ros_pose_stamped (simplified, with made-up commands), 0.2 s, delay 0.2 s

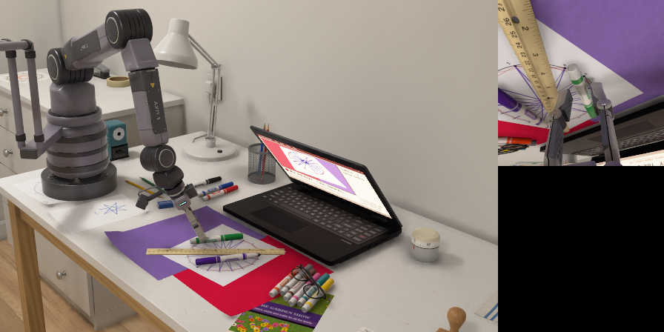R 374 -304 785, 42 12 -90, -30 95 -2, 22. Camera 556 -1588 1432, -5 93 -35, 100 6 2
pose: {position: {x: 0.3740, y: -0.3043, z: 0.7851}, orientation: {x: -0.149, y: 0.963, z: 0.026, w: 0.221}}
gripper: {position: 0.0221}

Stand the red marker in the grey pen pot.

pose: {position: {x: 0.3719, y: -0.2510, z: 0.8170}, orientation: {x: -0.205, y: 0.951, z: 0.046, w: 0.225}}
gripper: {position: 0.0190}
